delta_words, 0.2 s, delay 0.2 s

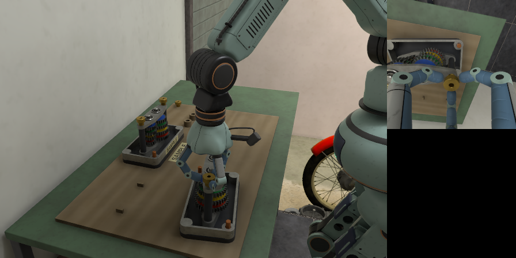R 30 441 615, -1 100 0, -64 0 -77, 32, tips 0 -24 132, 21 12 133, -20 12 132. Base. Camera 1353, 0 45 89, 100 1 0

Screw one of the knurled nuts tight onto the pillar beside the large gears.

R right 0 ccw 50t500500500i500500500m500500500 B500500500
